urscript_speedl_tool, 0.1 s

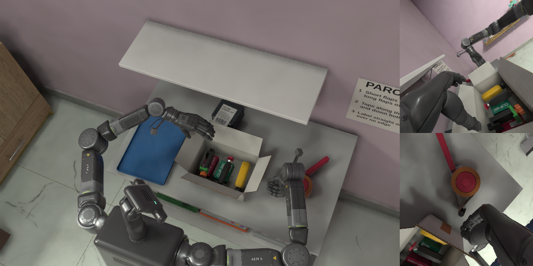R 98 1713 730, -71 62 32, 56 78 -26, 0, tips 15 41 124, 21 51 126, 4 50 125, -12 51 122, -28 53 110. L -186 1610 907, 41 90 -15, -84 44 33, 96, tips 15 12 123, 21 -106 124, 4 -107 125, -13 -107 122, -28 -104 102. Base. Camera 1856, -10 86 50, 99 11 0

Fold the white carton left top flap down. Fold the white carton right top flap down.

speedl(in_tool([0.001, -0.002, 0.030, 0.04, 0.01, -0.01]), a=5) # right
rq_move(255) # right
set_thumb([0.000, 0.000, 0.000]) # right
set_index([0.000, 0.000, 0.000]) # right
set_middle([0.000, 0.000, 0.000]) # right
set_ring([0.000, 0.000, 0.000]) # right
set_little([0.000, 0.000, 0.000]) # right
speedl(in_tool([-0.009, 0.036, -0.040, 0.31, -0.02, -0.06]), a=5) # left
rq_move(0) # left
set_thumb([0.000, 0.000, 0.000]) # left
set_index([0.000, 0.000, 0.000]) # left
set_middle([0.000, 0.000, 0.000]) # left
set_ring([0.000, 0.000, 0.000]) # left
set_little([0.000, 0.000, 0.000]) # left
set_base([0.000, 0.000, 0.00])
